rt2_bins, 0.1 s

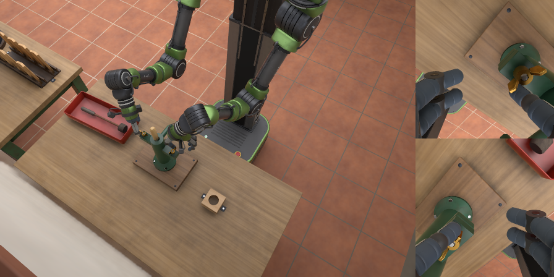R 603 -179 1058, 0 0 -100, -65 -76 0, 48, tips 0 -34 145, 12 31 146, -12 31 146. L 579 37 1058, 0 -1 -100, 57 -82 0, 49, tips 0 35 146, 12 -31 147, -12 -31 147. Base. Camera 930 396 2101, -37 -25 -89, -54 84 -1

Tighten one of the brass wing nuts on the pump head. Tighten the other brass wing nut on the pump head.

0 122 132 128 128 128 128 165 128 128 128 128 128 128 128 128 128 133 132 128 128 128 128 165 128 127 127 128 128 128 128 128 128 128 128 128
